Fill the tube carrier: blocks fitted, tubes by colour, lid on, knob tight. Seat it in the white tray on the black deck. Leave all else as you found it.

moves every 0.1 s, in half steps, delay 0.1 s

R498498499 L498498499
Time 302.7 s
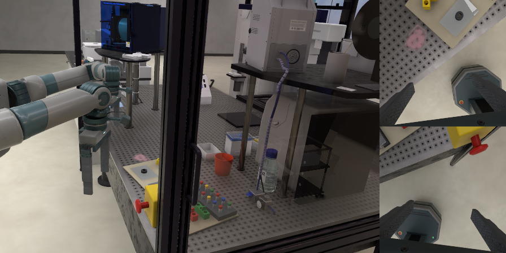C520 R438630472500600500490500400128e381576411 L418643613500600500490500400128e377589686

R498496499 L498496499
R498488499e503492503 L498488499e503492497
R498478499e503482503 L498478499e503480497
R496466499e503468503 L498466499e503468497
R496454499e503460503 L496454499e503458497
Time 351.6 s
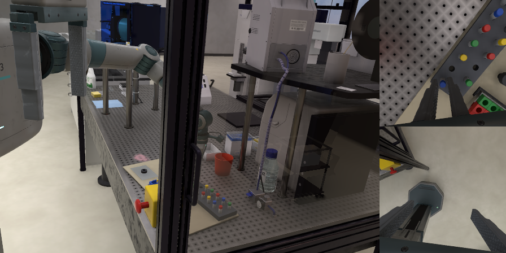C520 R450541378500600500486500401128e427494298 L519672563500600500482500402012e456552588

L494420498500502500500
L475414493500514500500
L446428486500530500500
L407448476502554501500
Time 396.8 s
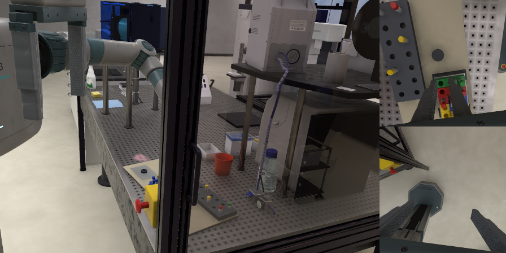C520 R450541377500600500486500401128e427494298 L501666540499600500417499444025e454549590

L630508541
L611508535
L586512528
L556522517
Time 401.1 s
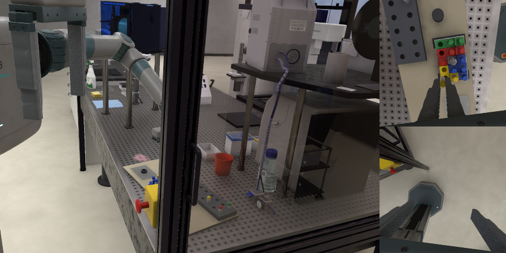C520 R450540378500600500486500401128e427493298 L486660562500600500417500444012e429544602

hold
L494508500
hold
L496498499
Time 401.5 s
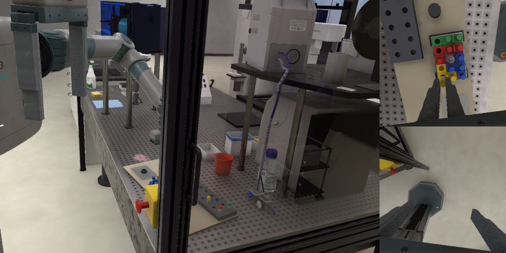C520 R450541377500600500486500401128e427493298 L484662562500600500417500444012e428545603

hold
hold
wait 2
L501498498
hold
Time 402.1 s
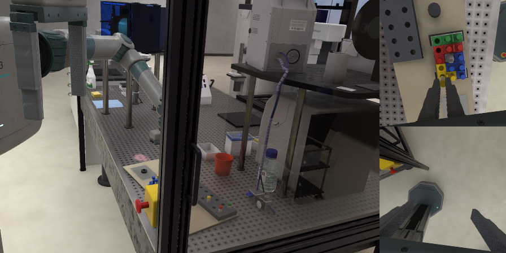C520 R450541378500600500486500401128e427493298 L484662562500600500417500444012e428545603

hold
hold
L498516499
L498534499
L496544499
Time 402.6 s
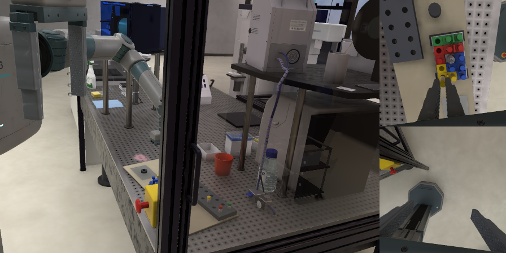C520 R450541378500600500486500401128e427493298 L484663562500600500417500444012e429545603

L498542499
L498528499
L498514499
hold
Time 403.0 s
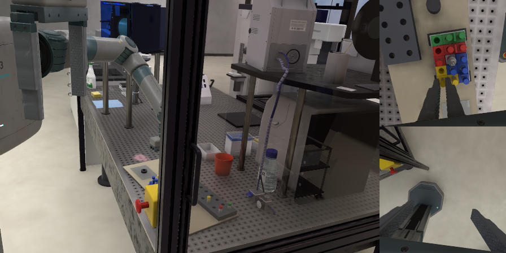C520 R450541378500600500486500401128e427493298 L485670562500600500417500444012e432547601

hold
hold
hold
L499496498500500500510
L499494498500500500504
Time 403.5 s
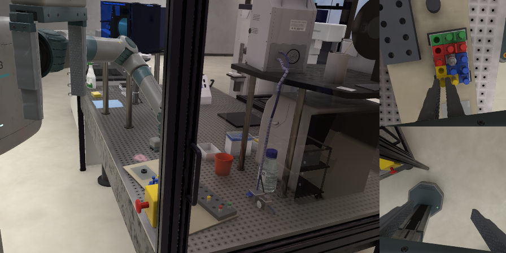C520 R450541378500600500486500401128e427493298 L484670563500600500417500444012e432547601

L499482498
L501470496
L515460486
L534458470
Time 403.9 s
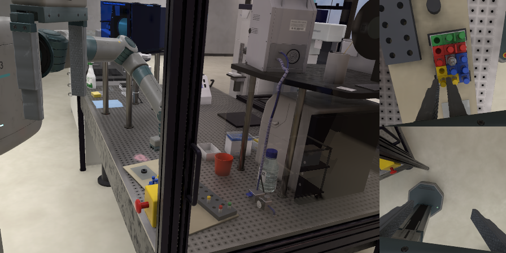C520 R450541378500600500486500401128e427493298 L485668562500600500417500444016e431546602

L561468449
L586480430500500500509e594508459
L605496414e620512442
L617506408e629514430
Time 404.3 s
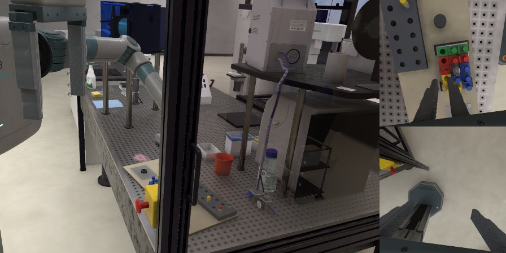C520 R450541378500600500486500401128e427493298 L494663555500600500417500444025e442547597

L623510403e633520417
L622512401e627520411
L619512402e620522404
L611512408e608522405
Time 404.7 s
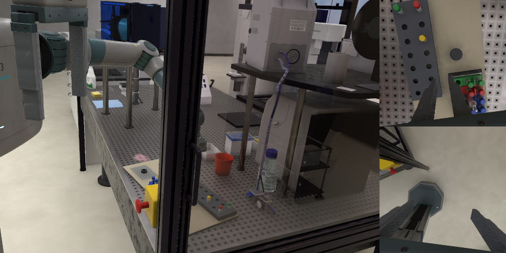C520 R450541377500600500486500401128e427493298 L513665540499600500417500444025e462550584

L594514422e588524414
L575514439e567522428
L547524460e542524450
L525530478e527526464
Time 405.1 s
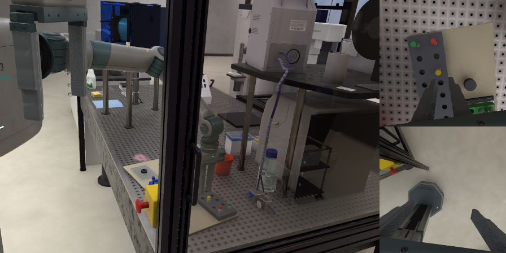C520 R450541377500600500486500401128e427493298 L528668528499600500417500444025e474553572

L507526492e515520479
L501516498e508512488
hold
hold
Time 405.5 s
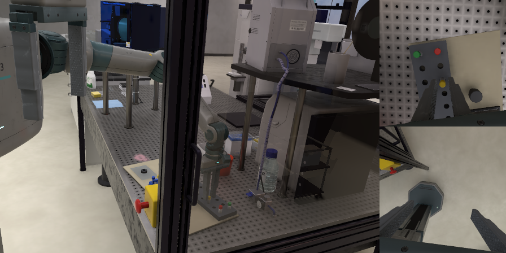C520 R450541377500600500486500401128e427493298 L530672527499600500417500444025e475555570

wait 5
L496498501
hold
hold
hold
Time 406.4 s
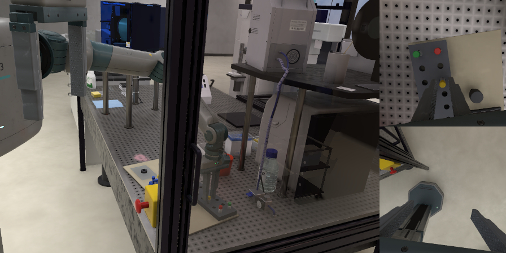C520 R450541377500600500486500401128e427493298 L530672527500600500417500444025e475556570

L498496499500500500475
hold
hold
L498498499
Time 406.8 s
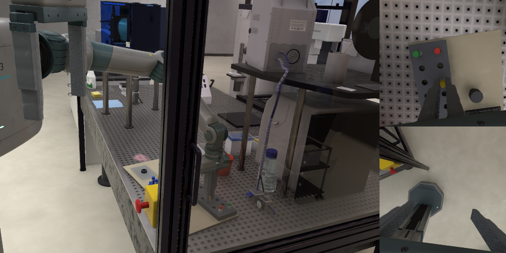C520 R450541377500600500486500401128e427493298 L530672527500600500417500444012e475556570

L498492499
L498456499
L493420502
L477416514
L453434532
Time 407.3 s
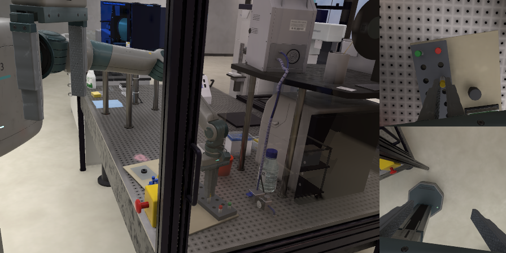C520 R450541377500600500486500401128e427493298 L530668527500600500417500444012e474553572

L421460556e437472565
L394474575e411472582
L371480589e390476590
L360480598e369478595
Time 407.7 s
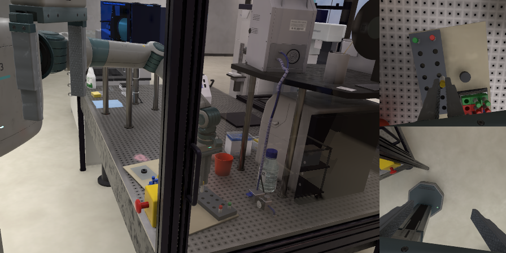C520 R450541377500600500486500401128e427494298 L521659534500600501417501444012e465548582

L356482599
L361484594
L382492580
L406504562
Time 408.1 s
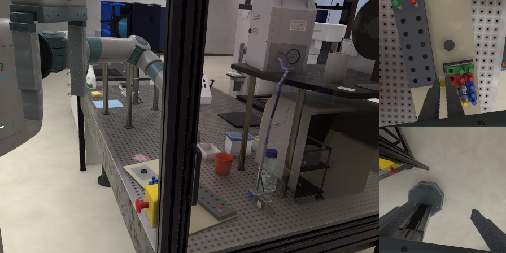C520 R450541378500600500486500401128e427494298 L500657549501600500417501444012e443545596

L440526539
L467540519
L486536506
hold
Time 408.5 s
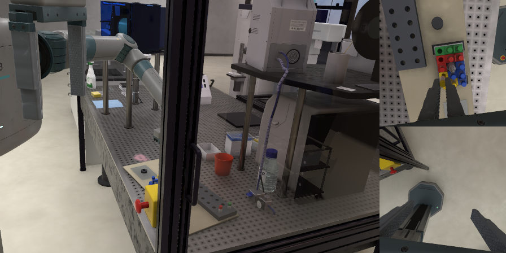C520 R450540378500600500486500401128e427494298 L488659558500600500417500444012e432545601

L498508499
hold
hold
hold
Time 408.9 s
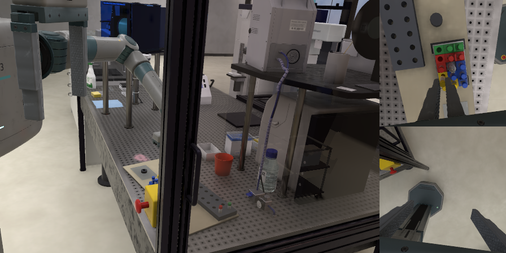C520 R450541377500600500486500401128e427494298 L488662558500600500417500444012e433546601

hold
hold
L499498498
hold
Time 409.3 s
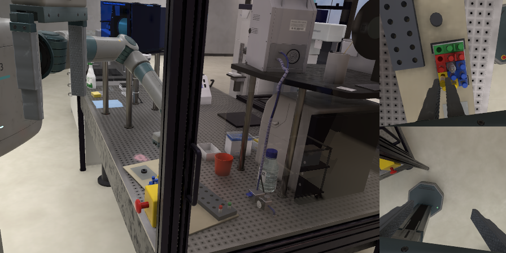C520 R450541377500600500486500401128e427494298 L488662558500600500417500444012e433546601

hold
L497516497
L497534497
L497546497
L497542497
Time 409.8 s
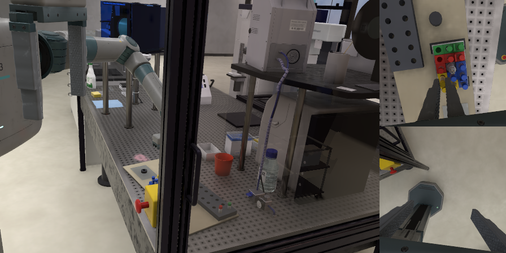C520 R450541377500600500486500401128e427494298 L488665558500600500417500444012e434547601

L497528497
L496514499
hold
hold
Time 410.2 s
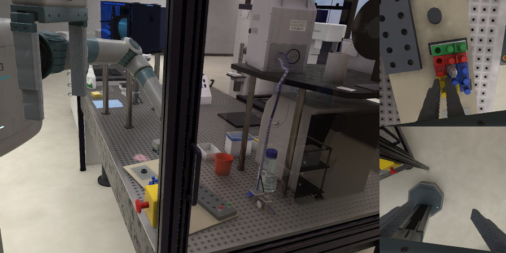C520 R450541378500600500486500401128e427494298 L487670558500600500417500444012e437548599

hold
hold
L499498498500500500510
L499490498500500500504
L499456498
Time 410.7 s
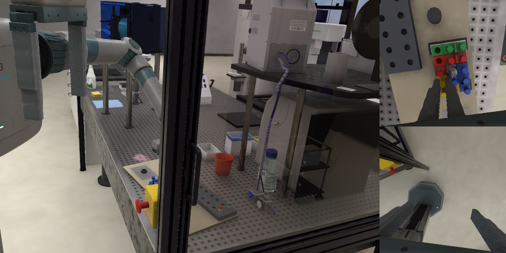C520 R450541377500600500486500401128e427494298 L487670558500600500417500443016e437549599

L501422496
L515418486e487472509
L532438470
L558472446
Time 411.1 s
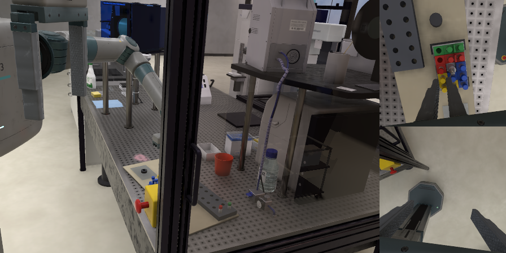C520 R450541378500600500486500401128e427494298 L488662557500600500418500443016e433546601

L582496427500500500509
L602512411
L611518402
L614520396e633520410
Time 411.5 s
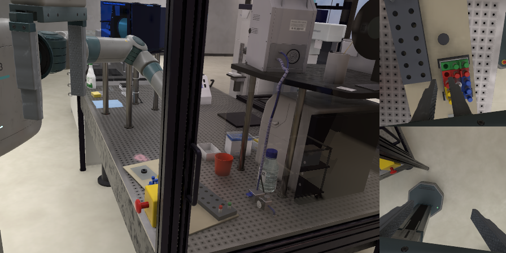C520 R450541377500600500486500401128e427494298 L499660548500600500417500444025e446546595

L614520396e630522401
L615520395e621524396
L617520395e612528391
L614522398e602530389
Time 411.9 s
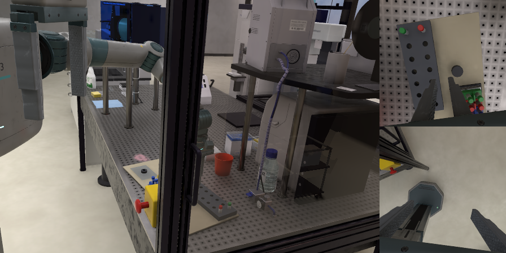C520 R450541377500600500486500401128e427493298 L520664530499600500418500443025e470550577

L608520403e592530388
L592518417
L571516436
L543524461
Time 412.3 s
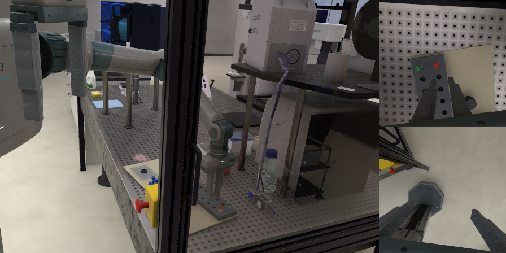C520 R450541377500600500486500401128e427493298 L536667516499600500418499443025e482555561

L521530479
L507526492
hold
hold
